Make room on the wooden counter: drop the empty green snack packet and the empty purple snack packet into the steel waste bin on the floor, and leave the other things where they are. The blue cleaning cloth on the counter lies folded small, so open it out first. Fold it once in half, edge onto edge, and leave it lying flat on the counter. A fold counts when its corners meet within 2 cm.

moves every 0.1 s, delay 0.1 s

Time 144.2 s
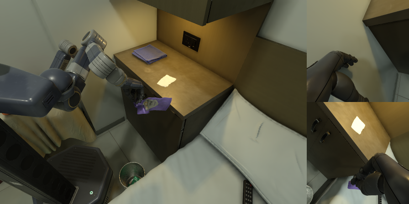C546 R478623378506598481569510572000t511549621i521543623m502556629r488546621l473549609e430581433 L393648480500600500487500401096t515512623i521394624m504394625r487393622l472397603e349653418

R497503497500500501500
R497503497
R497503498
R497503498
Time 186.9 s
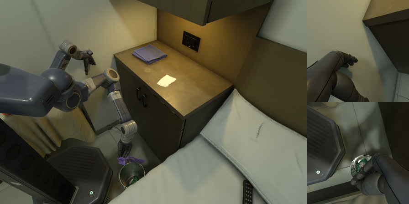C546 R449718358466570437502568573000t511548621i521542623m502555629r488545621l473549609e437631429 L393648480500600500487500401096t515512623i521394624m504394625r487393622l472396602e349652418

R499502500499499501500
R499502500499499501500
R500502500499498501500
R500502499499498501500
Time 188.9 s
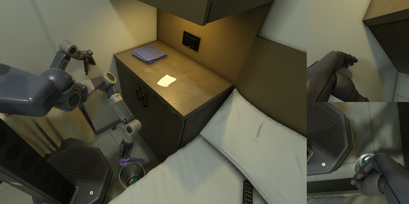C546 R450723358469559426486574565000t511549621i521542623m502555629r488545621l473549609e433636428 L393648480500600500487500401096t515512623i521394624m504394625r487393622l472396602e349652418

R500502500499499501500
R499502500498498501500
R499502499499498501500
R500502499499499501500
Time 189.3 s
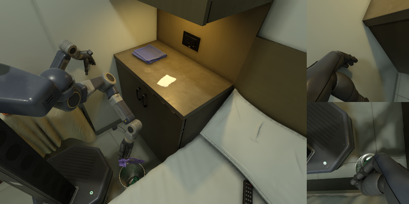C546 R450724358469557424483575563000t511549621i521542623m502555629r488545621l473549609e432637428 L393648480500600500487500401096t515512623i521394624m504394625r487393622l472396602e349652418

R500502500499499501500
R500502500499498501500
R500502500499498501500
R500502500499498501500
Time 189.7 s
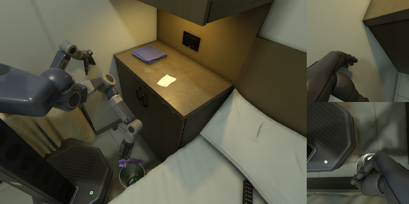C546 R451725358470555422480576562000t511549621i521542623m502555629r488545621l473549609e431638427 L393648480500600500487500401096t515512623i521394624m504394625r487393622l472396602e349652418

R499502500499499501500
R499501499499499501500
R500501499499498502500
R500502499
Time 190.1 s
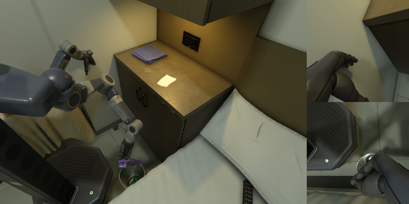C546 R451726358471553421477577560000t511549621i521542623m502555629r488545621l473549609e430639427 L393648480500600500487500401096t515512623i521394624m504394625r487393622l472396602e349652418

R500502500499499501500
R500502500499499501500
R500502500499498501500e501500500
R500502500499498501500
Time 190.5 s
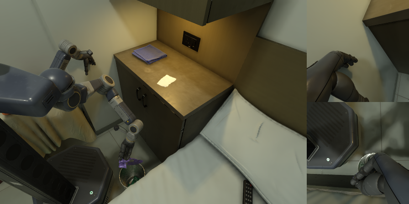C546 R451727358471551419474577558000t511549621i521542623m502555629r488545621l473549609e430640427 L393648480500600500487500401096t515512623i521394624m504394625r487393622l472396602e349652418

R500502500499499501500
R499502499499498501500
R499503499499498501500
R500504500498498502500
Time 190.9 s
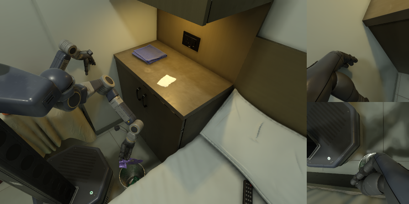C546 R451729358473549417471578556000t511549621i521542623m502555629r488545621l473549609e430641426 L393648480500600500487500401096t515512623i521394624m504394625r487393622l472396602e349653418

R500503500
R500502500499499501500
R499502499
R499502499500499501500
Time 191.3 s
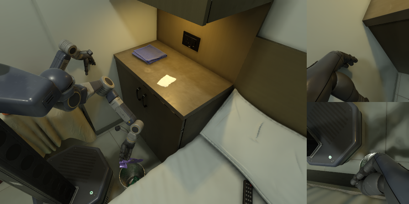C546 R451730358473547416469578554000t511549621i521542623m502555629r488545621l473549609e429643425 L393648480500600500487500401096t515512623i521394624m504394625r487393622l472396602e349653418

hold
hold
hold
hold
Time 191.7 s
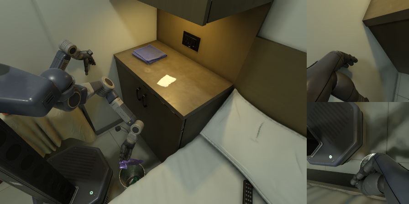C546 R451730358474547416468578553000t511549621i521542623m502555629r488545621l473549609e429643425 L393648480500600500487500401096t515512623i521394624m504394625r487393622l472396602e349653418

hold
hold
hold
hold
